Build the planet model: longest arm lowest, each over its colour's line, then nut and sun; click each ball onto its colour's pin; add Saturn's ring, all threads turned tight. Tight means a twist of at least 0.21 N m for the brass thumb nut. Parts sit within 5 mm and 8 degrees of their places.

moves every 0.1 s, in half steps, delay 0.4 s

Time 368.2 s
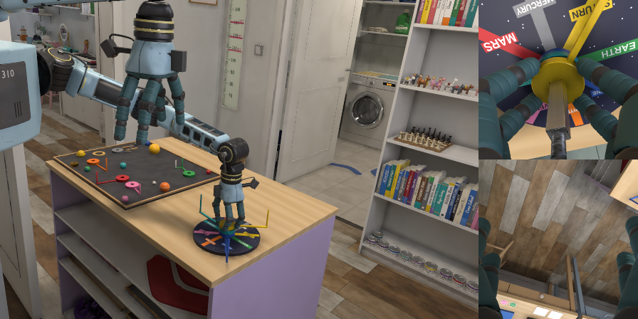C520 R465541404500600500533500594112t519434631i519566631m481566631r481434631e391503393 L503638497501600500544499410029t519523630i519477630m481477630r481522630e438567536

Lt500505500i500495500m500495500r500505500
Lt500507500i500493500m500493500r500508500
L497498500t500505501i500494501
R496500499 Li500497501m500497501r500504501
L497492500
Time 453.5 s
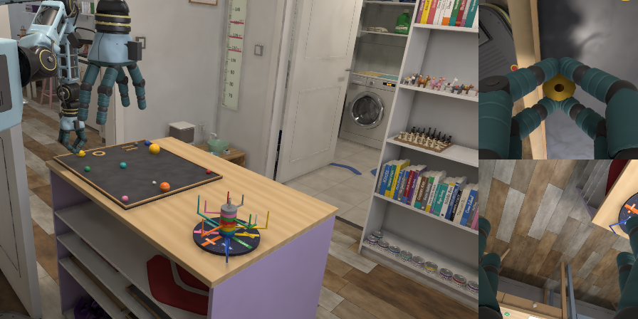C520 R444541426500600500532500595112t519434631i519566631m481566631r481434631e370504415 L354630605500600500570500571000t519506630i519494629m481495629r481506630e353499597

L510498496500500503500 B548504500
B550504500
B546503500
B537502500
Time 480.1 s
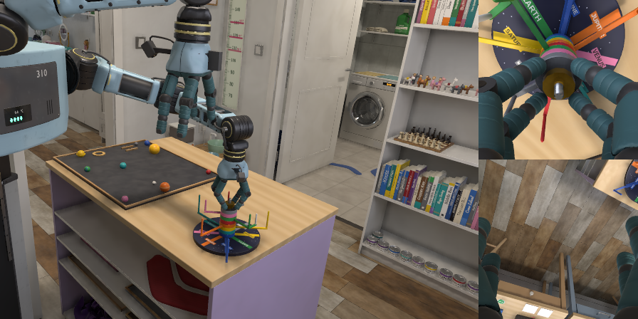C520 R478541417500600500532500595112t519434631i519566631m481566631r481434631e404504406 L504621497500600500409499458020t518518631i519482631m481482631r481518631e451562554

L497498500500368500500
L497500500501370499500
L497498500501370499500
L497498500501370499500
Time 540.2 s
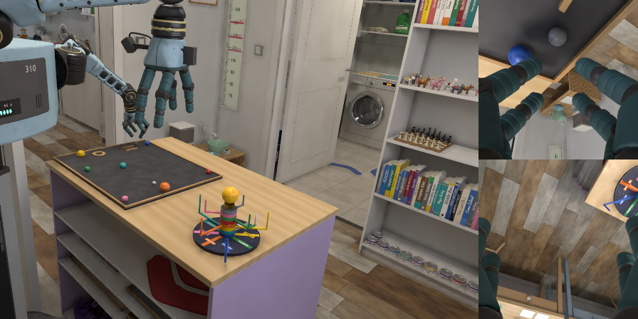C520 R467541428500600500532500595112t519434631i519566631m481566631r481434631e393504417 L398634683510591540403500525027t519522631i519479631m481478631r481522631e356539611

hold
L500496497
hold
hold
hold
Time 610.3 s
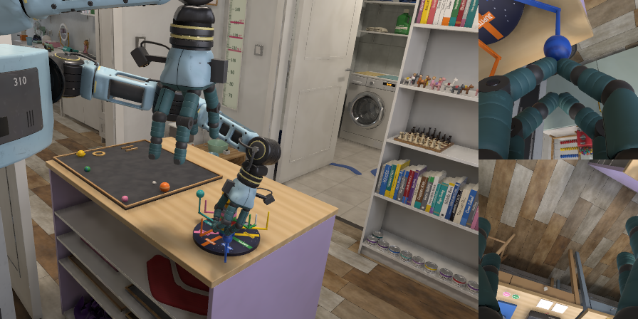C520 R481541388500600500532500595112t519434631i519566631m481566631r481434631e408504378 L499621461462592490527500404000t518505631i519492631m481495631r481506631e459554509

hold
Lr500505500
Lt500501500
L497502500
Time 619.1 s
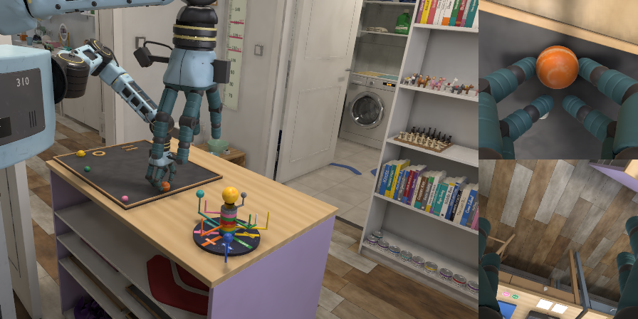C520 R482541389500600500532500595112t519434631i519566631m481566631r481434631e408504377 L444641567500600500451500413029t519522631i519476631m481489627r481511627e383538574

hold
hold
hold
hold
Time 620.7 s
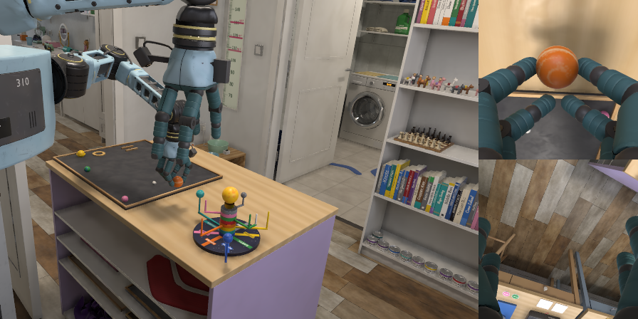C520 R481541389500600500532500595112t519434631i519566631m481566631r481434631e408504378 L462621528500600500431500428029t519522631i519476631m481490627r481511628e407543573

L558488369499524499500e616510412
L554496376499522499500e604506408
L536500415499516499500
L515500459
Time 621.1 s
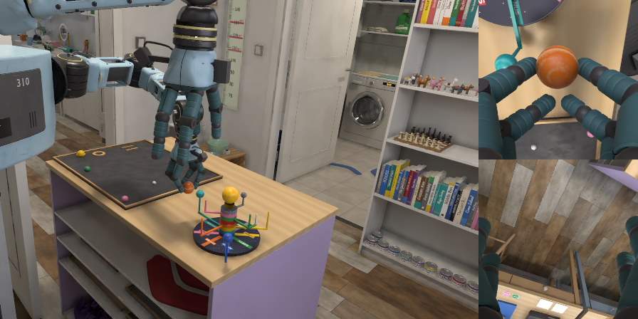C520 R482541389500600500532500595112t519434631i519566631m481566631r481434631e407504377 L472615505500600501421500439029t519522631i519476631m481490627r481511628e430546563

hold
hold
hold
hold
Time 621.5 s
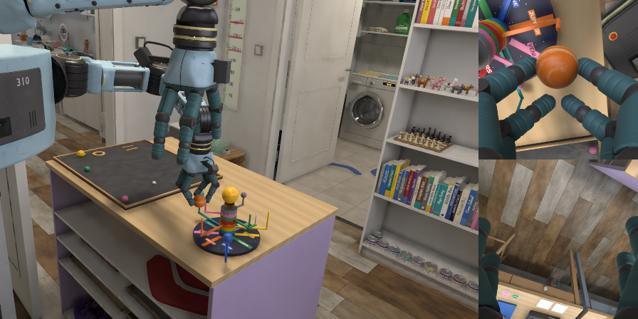C520 R482541388500600500532500595112t519434631i519566631m481566631r481434631e407504377 L481614485499600501414500449029t519522631i519476631m481490627r481511628e443547550

hold
L506518489
L510536482
L508544483
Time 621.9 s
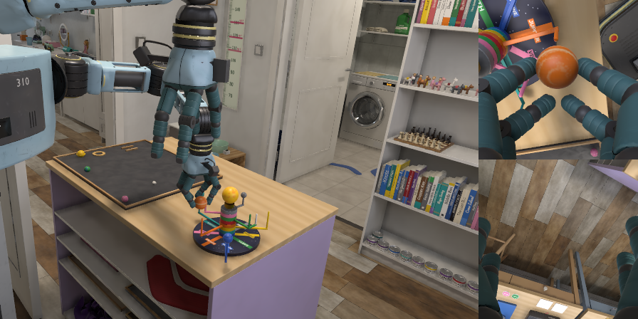C520 R481541389500600500532500595112t519434631i519566631m481566631r481434631e407504377 L481614485500600500414500449029t519522631i519476631m481490627r481511628e443547550

L503538491
L500522497
L497510500
hold
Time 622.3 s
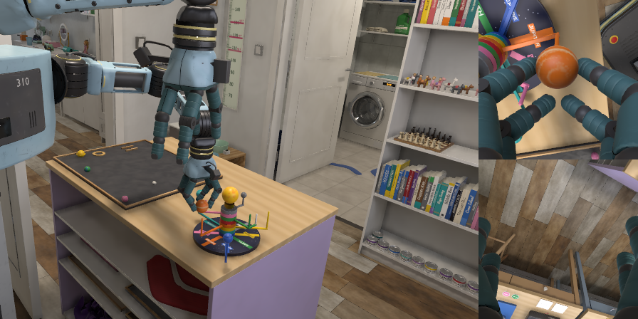C520 R481541389500600500532500595112t519434631i519566631m481566631r481434631e407504377 L483618483500600500414500449029t519522631i519476631m481490627r481511628e445549548

hold
hold
Lt500496499i500508498
Lt500499500i500499500
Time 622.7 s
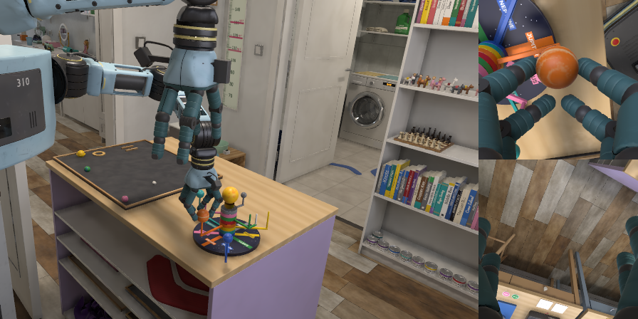C520 R481541389500600500532500595112t519434631i519566631m481566631r481434631e407504377 L483622482500600500414500449029t519522631i519476631m481490627r481511628e446550547

Lt500502500i500498500m500498500r500502500
Lt500504500i500496500m500495500r500505500
Lt500505500i500496500m500494501r500506501
Lm500494501r500506501
Lt500501500i500501500m500491502r500509502
Lm500490502r500509502
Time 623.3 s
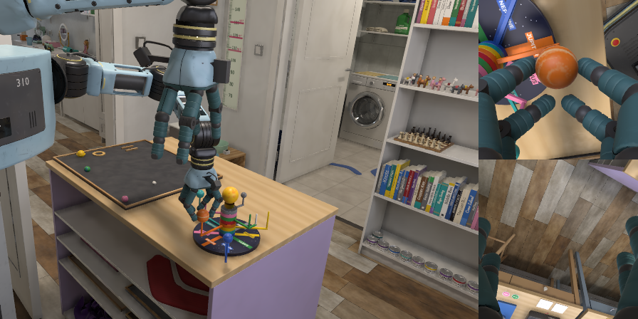C520 R482541389500600500532500595112t519434631i519566631m481566631r481434631e407504377 L483622482500600500414500449036t519525631i519473631m481487628r481513628e446550547

L499482499i500502500m500491502r500508502
L500456500r500506502
L499448501t500495500i500505500m500502501r500498501
L497462500
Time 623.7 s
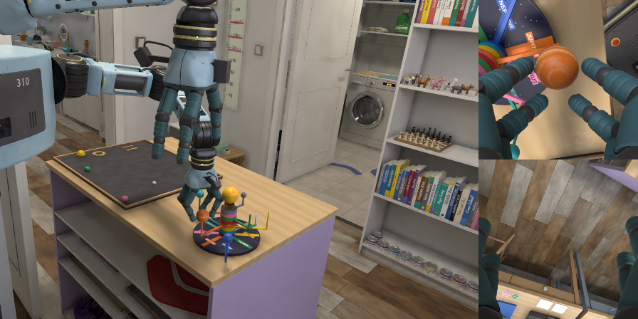C520 R482541389500600500532500595112t519434631i519566631m481566631r481434631e407504377 L483622482500600500414500449039t519527631i519472631m481480629r481521629e446550547

L497482500t500495500i500505500
Lt500495500i500505500m500504500r500495500
Lt500495500i500505500m500504500r500495500
Lt500495500i500505500m500504500
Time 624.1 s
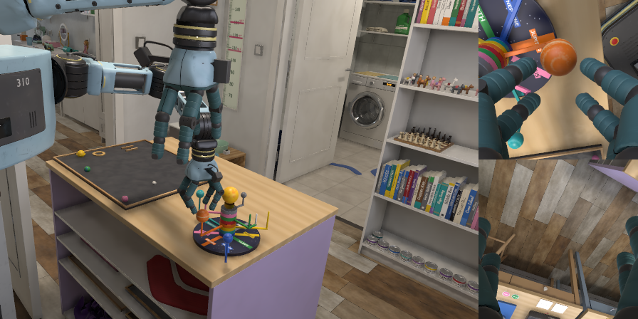C520 R482541389500600500532500595112t519434631i519566631m481566631r481434631e407504377 L483615483500600500414500449031t519524631i519476631m481477631r481523631e445548548

Lt500495500i500505500m500504500r500495500
Lt500495500i500505500m500504500r500496500
Lt500495500i500505500m500504500r500496500
Lt500495500i500505500m500504500r500496500
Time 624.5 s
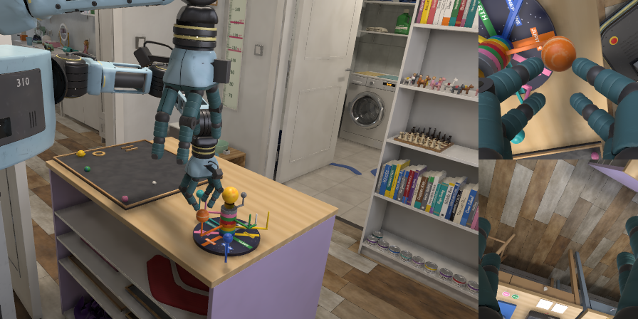C520 R482541389500600500532500595112t519434631i519566631m481566631r481434631e407504377 L483615483500600500414500449020t519518631i519481631m481481631r481518631e445548548

Lt500495500i500505500m500504500r500496500
Lt500495500i500505500m500504500r500496500
Lt500495500i500505500m500504500r500496500
Lt500495500i500505500m500498500r500496500
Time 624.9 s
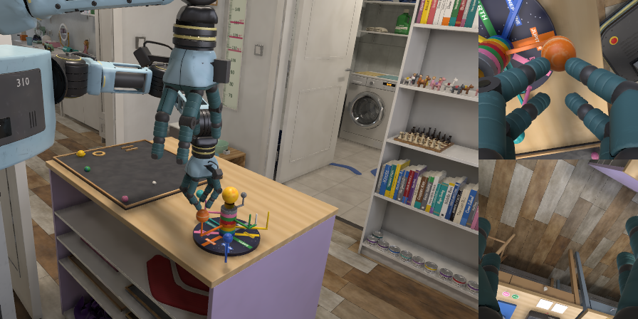C520 R482541389500600500532500595112t519434631i519566631m481566631r481434631e407504377 L483615483500600500414500449009t519512631i519487631m481486631r481514631e445548548

Lt500497500i500505500r500496500
Lr500495500
L497504497t500497498i500504498m500503499r500498499
L496514499t500495498i500506497m500507498r500497498
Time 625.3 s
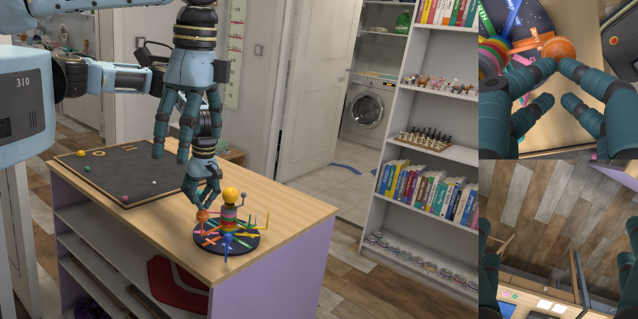C520 R482541389500600500532500595112t519434631i519566631m481566631r481434631e407504377 L483615483500600500414500449000t519506631i519492631m481489631r481509631e445548548

L497524500i500506497
L497530500t500493498i500510496m500508498r500495498
L499534501r500495498
Lt500494498
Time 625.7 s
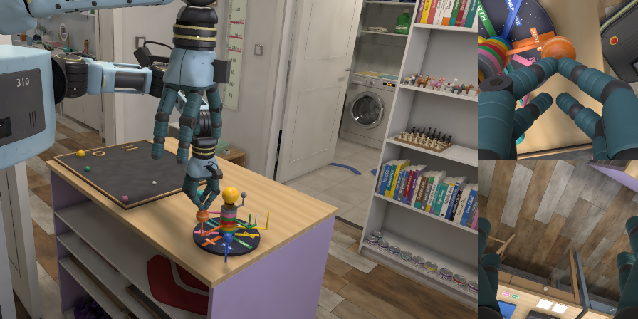C520 R482541389500600500532500595112t519434631i519566631m481566631r481434631e407504377 L483616482500600500414500449000t518505631i519493632m481489630r481505630e445548548

hold
hold
hold
hold
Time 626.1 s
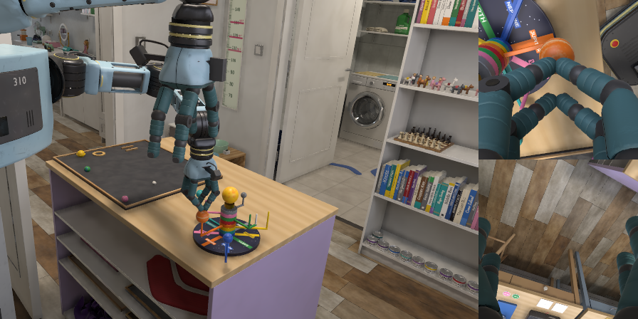C520 R480541389500600500532500595112t519434631i519566631m481566631r481434631e408504378 L483616482502600499414501449000t518504631i519492631m481492630r481505630e445548548

L501514501
L501498501i500510496
L500496500t500501499i500503498m500499499r500502499
Lt500513500i500490500m500489501r500513501
Lt501520500i500481500m500482501r500521501
L494496500t500519500i500481500m500483501r500519501
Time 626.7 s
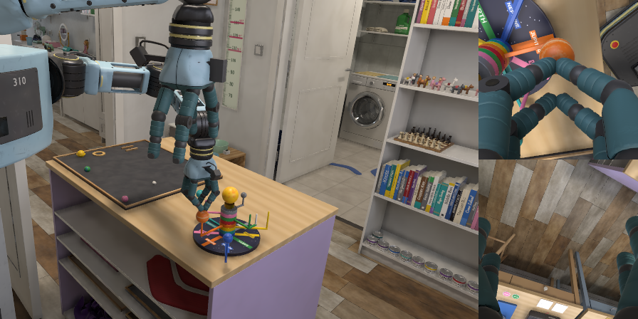C520 R481541388500600500532500595112t519434631i519566631m481566631r481434631e408504378 L483616482502600499414501449000t518505631i519492631m481492630r481505630e445548548

Li500487500
Lr500506500
hold
L499502499
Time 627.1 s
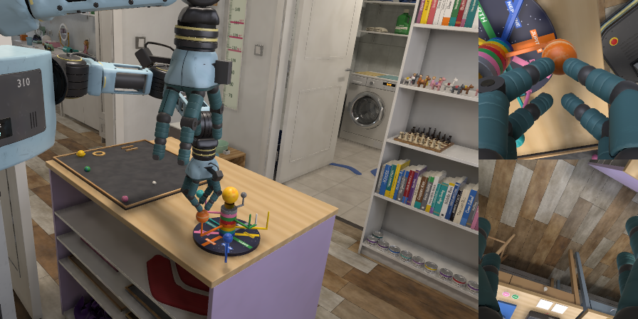C520 R482541389500600500532500595112t519434631i519566631m481566631r481434631e407504377 L483616482500600500414500449021t519520631i519482631m481481631r481518631e445548548

L497518500
L497534500
L497536500
L499528499
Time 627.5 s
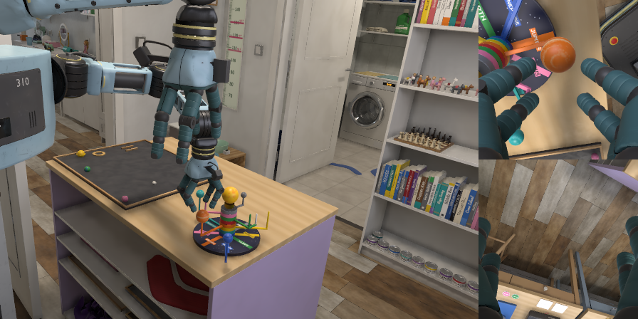C520 R482541389500600500532500595112t519434631i519566631m481566631r481434631e407504377 L483616483500600500414500449037t518527631i519473631m481473631r481527631e445548548

hold
L496504499
L496500499
Lt500495500i500506500m500505500r500495500
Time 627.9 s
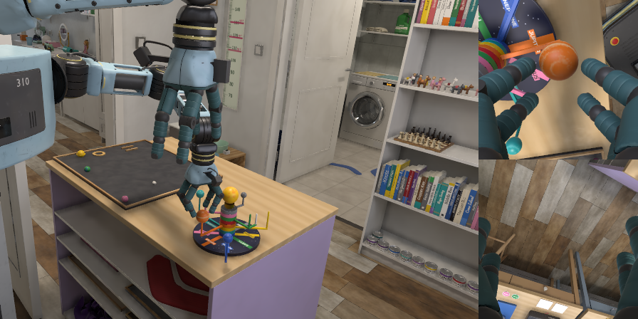C520 R482541389500600500532500595112t519434631i519566631m481566631r481434631e407504377 L483622483500600500414500449038t518527631i519473631m481473631r481527631e445550547

Lt500489500i500512500m500511500r500489500
Lt500489500i500512500m500512500r500489500
Lt500500499i500502499m500501500r500499500
Lt500497498i500508497m500502498r500498498
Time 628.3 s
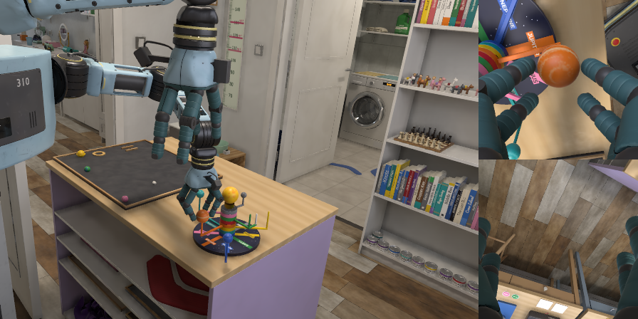C520 R482541389500600500532500595112t519434631i519566631m481566631r481434631e407504377 L483622483500600500414500449036t518526631i519474631m481474631r481526631e445550547

Lt500494497i500513495m500505497r500494497
Lm500507497
L497496497t500490497i500515495m500508497r500492497
L497492497t500490498i500514496
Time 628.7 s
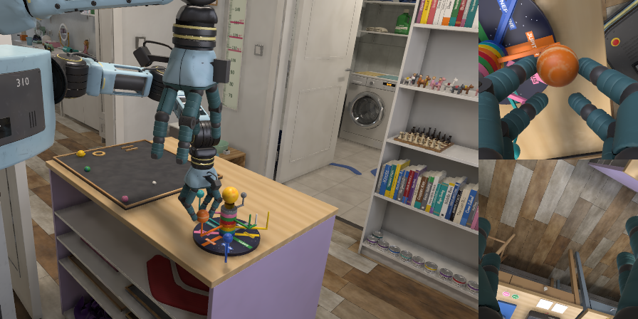C520 R481541389500600500532500595112t519434631i519566631m481566631r481434631e407504377 L483622483500600500414500449032t518524631i519476632m481482631r481519631e445550547

Lm500503499r500497499
hold
L497494500
hold
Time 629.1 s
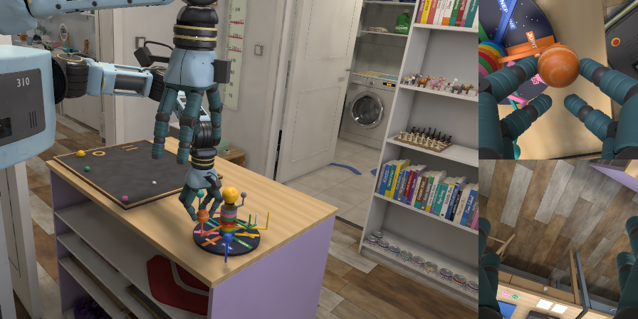C520 R482541389500600500532500595112t519434631i519566631m481566631r481434631e407504377 L483622483500600500414500449030t518523631i519477631m481489627r481511627e446550547

hold
Lt500493498i500511497
Lt500498499i500504499
Lt500501500i500499500m500499500r500501500
Lt500503500i500497500m500497500r500503500
Lt500505500i500495500m500494501r500506501
Lt500507500i500493500m500486503r500514503
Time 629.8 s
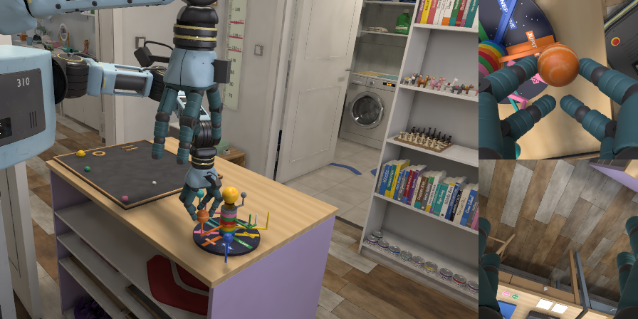C520 R482541389500600500532500595112t519434631i519566631m481566631r481434631e407504377 L483622483500600500414500449030t518523631i519477631m481490627r481510627e445550547

Lt500503500i500496500m500486503r500514503
Li500499500m500488503r500512503
L497492500t500495500i500506500m500500502r500500502
L493458504500498500500m500503501r500497501
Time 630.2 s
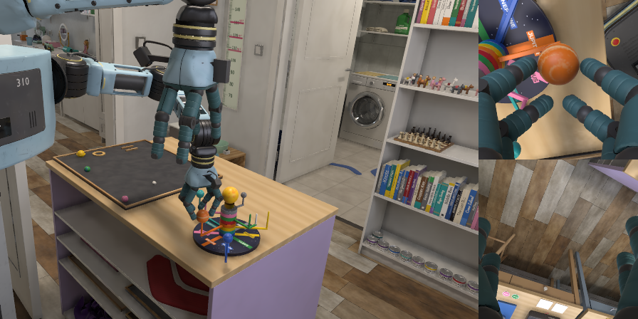C520 R482541389500600500532500595112t519434631i519566631m481566631r481434631e407504377 L483621483500600500414500449042t518530631i519471632m481482629r481518629e445550547

L486426517500496500500t500495500i500506500
L467426554500486500500t500495500i500505500
L444452594500478500500t500498500i500504499m500502500r500497500
L431480622501470501500t500495499i500509498m500508498r500492498
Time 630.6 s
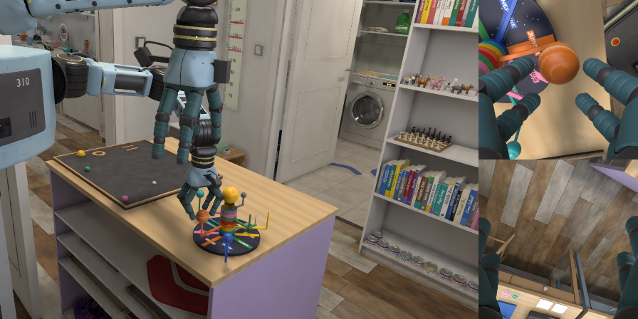C520 R482541389500600500532500595112t519434631i519566631m481566631r481434631e407504377 L483619483500600500414500449036t518526631i519474632m481477631r481523631e445549548

L425498631501468501500t500498499i500503499m500502499r500498499
L425514631501468501500t500495499i500507498m500506498r500494498
L425524628501468501500t500500501i500497501m500496501r500504501
L426534627501470501500
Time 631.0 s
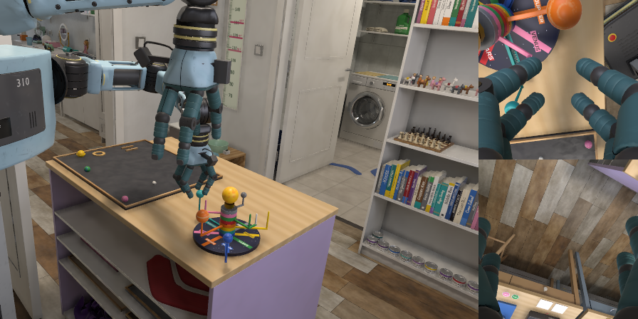C520 R482541389500600500532500595112t519434631i519566631m481566631r481434631e407504377 L475609497501600500420500439026t518522631i519480631m481481631r481519631e432546561

L428540625501470501500e367482530
L428544625501470501500m500498501e376484516
L428546622501470501500e383482506
L429548621501470501500e397478497
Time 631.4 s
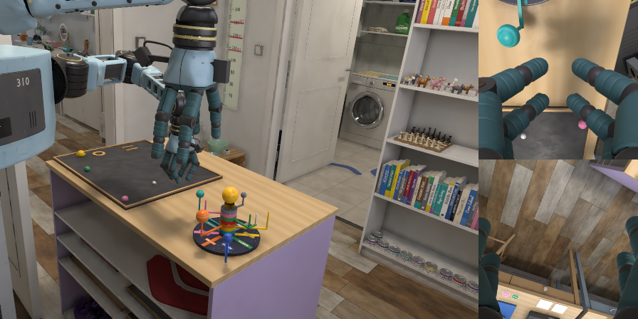C520 R481541389500600500532500595112t519434631i519566631m481566631r481434631e408504377 L463613521501600500434500425022t518520631i519482631m481481630r481518630e408542573

L429550621501470501500e415482490
L429550621501470501500e423488487
L429548621501470501500
L429542624501470499500
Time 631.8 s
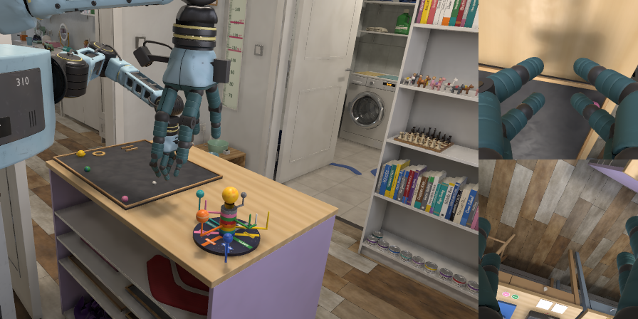C520 R481541389500600500532500595112t519434631i519566631m481566631r481434631e408504377 L450622544500600500449500414025t518521631i519480631m481479631r481520631e385539574

L432536618501472499500
L451522581503480500500e474500492
L475510537
hold
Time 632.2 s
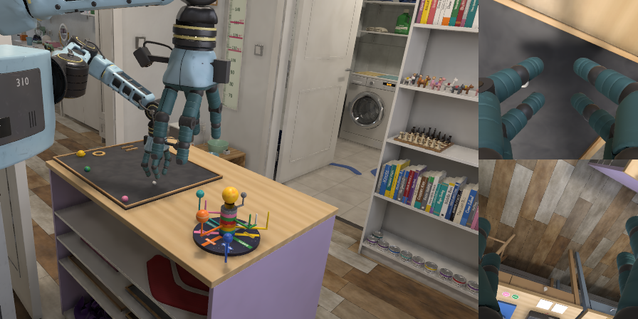C520 R481541389500600500532500595112t519434631i519566631m481566631r481434631e408504378 L438631566500600499467499406025t518521631i519480631m481479631r481520631e372536572

hold
hold
L499498499
hold
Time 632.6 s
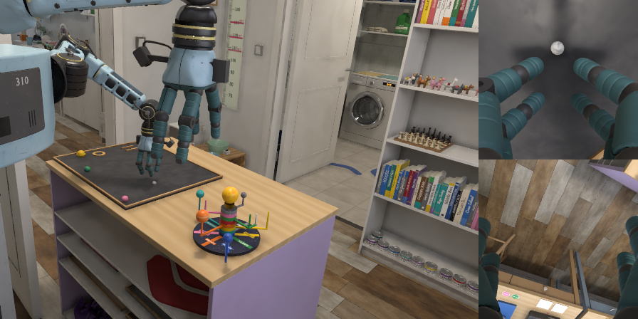C520 R481541389500600500532500595112t519434631i519566631m481566631r481434631e408504377 L432634577500600500475500403025t518521631i519480631m481479631r481520631e369536571

L499504499
L499532499
L499558501
L499556501e524522510
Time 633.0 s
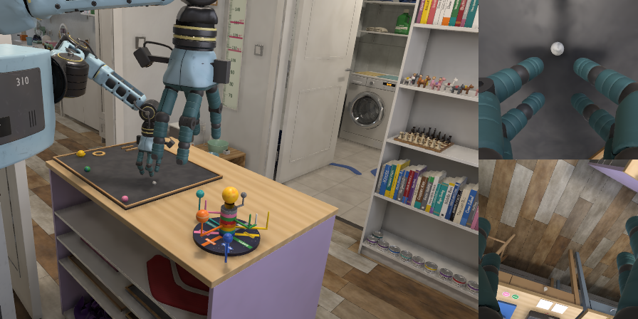C520 R481541389500600500532500595112t519434631i519566631m481566631r481434631e408504377 L432634577500600500475500403025t518521631i519480631m481479631r481520631e369536571

L497536500e517518505
L497518497
L496512499
hold
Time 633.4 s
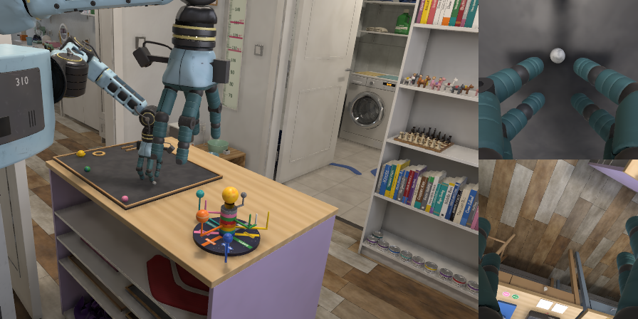C520 R482541389500600500532500595112t519434631i519566631m481566631r481434631e408504377 L432642577500600500475500403025t518521631i519480631m481479631r481520631e373539572

L497506500
hold
Lt500495500i500505500m500505500r500495500
hold
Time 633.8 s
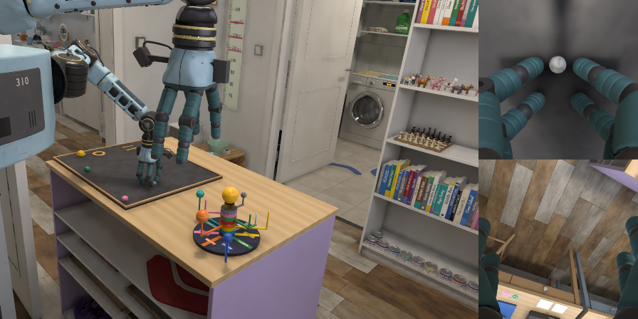C520 R481541388500600500532500595112t519434631i519566631m481566631r481434631e408504377 L432645577500600500475500403024t518520631i519479631m481479631r481520631e374540573

Li500505500m500505500
Lt500494500i500505500m500506500r500495500
Lt500495500i500505500r500495500
Lt500499499i500502499m500502499r500499499
Lt500495498i500507497m500507497r500494498
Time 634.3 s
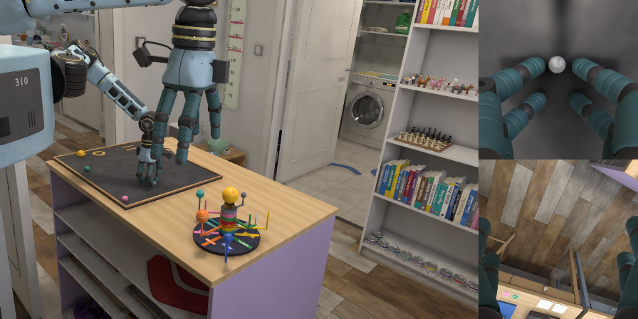C520 R481541388500600500532500595112t519434631i519566631m481566631r481434631e408504378 L432645577500600500475500403019t518518631i519483631m481482631r481517631e374540573

Lt500493498i500509497m500509497r500492497
hold
L499504501500500500500i500507498m500504499
L499502501r500498499
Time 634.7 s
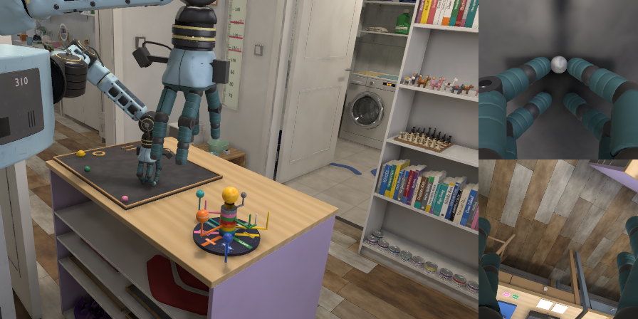C520 R481541388500600500532500595112t519434631i519566631m481566631r481434631e408504378 L432645577500600500475500403013t518515631i519486631m481486631r481513630e374540573

L499482501
L499456501
L497436500
L497434497e469482489
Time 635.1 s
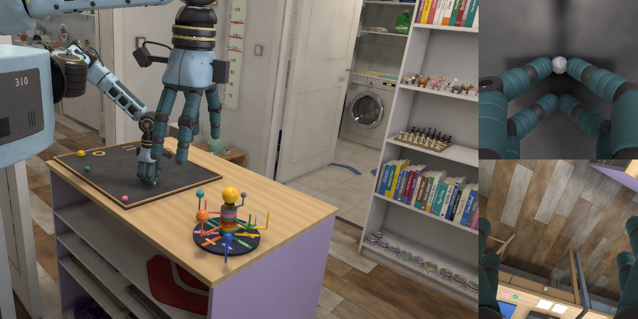C520 R481541388500600500532500595112t519434631i519566631m481566631r481434631e408504378 L432645577501600500475500403010t518514631i519488630m481493629r481507629e374540572

L497452497
hold
hold
hold
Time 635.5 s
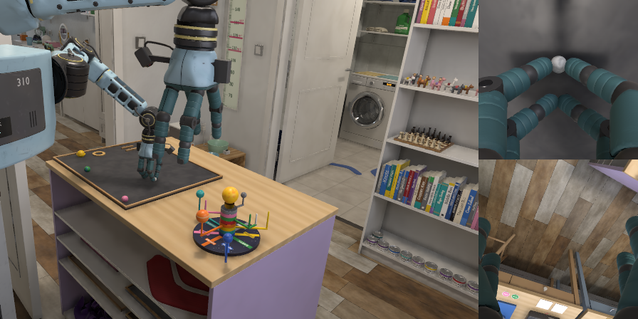C520 R482541389500600500532500595112t519434631i519566631m481566631r481434631e408504377 L432637577500600500475500403009t518513631i519487631m481493629r481507629e370536571

hold
L496498499
hold
hold
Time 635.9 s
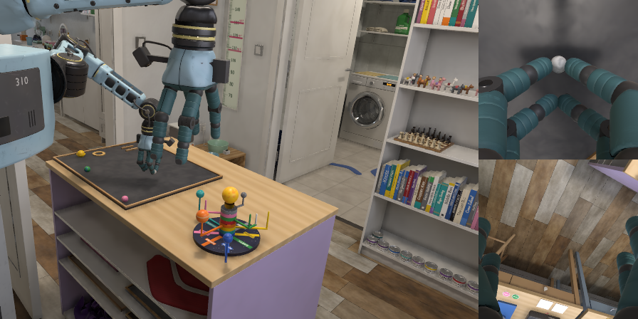C520 R481541389500600500532500595112t519434631i519566631m481566631r481434631e408504377 L432633577500600500475500403009t518513631i519487631m481493629r481507628e368536570

hold
Le511490503
Le527468504
Le538448504
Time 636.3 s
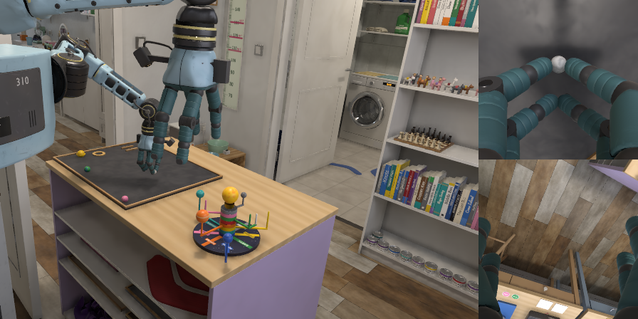C520 R481541389500600500532500595112t519434631i519566631m481566631r481434631e408504377 L432633577500600500475500403009t518513631i519487631m481493629r481507628e368536570

Le548446502
Le550450501
Le552450498
Le545458497
